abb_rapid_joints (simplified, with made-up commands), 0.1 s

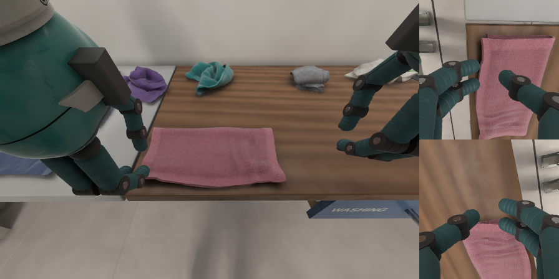R joints 82 70 -81 139 71 -80 -76, 334 -191 903, 18 -3 -98, -95 24 -18, 20, tips 0 -19 145, 12 19 147, -12 18 146. L joints 121 41 -122 140 60 -53 -50, 309 96 884, 26 -1 -97, 97 -1 26, 20, tips 0 19 145, 12 -18 147, -12 -18 146. Torso joints 479. Base. Head 0 45. Camera 189 0 1035, 71 0 -71, 0 -100 0
T_ROB_R: MoveAbsJ [82.4,70.0,-80.7,139.5,70.8,-79.5,-75.9], v10, fine, tool0;
T_ROB_R: g_MoveTo 20.1;
T_ROB_R: Set_thumb [0.0,-19.0,145.2];
T_ROB_R: Set_index [11.5,18.5,147.1];
T_ROB_R: Set_middle [-11.5,17.9,146.1];
T_ROB_L: MoveAbsJ [121.0,41.1,-121.6,139.6,60.4,-53.3,-50.0], v10, fine, tool0;
T_ROB_L: g_MoveTo 20.1;
T_ROB_L: Set_thumb [0.0,19.2,145.3];
T_ROB_L: Set_index [11.5,-18.4,146.5];
T_ROB_L: Set_middle [-11.5,-17.7,146.2];
Set_torso [478.6];
Set_base [0.0,0.0,0.0];
Set_head [0.1,45.0];

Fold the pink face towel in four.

T_ROB_R: MoveAbsJ [82.3,75.8,-79.1,136.4,76.9,-78.1,-78.7], v300, fine, tool0;
T_ROB_R: Set_thumb [0.0,-19.6,145.2];
T_ROB_R: Set_index [11.5,19.2,146.7];
T_ROB_R: Set_middle [-11.5,17.8,146.1];
T_ROB_L: g_MoveTo 20.6;
T_ROB_L: Set_thumb [0.0,19.8,145.4];
T_ROB_L: Set_index [11.5,-19.0,146.7];
T_ROB_L: Set_middle [-11.5,-18.0,146.2];
Set_base [0.0,-0.1,0.0];
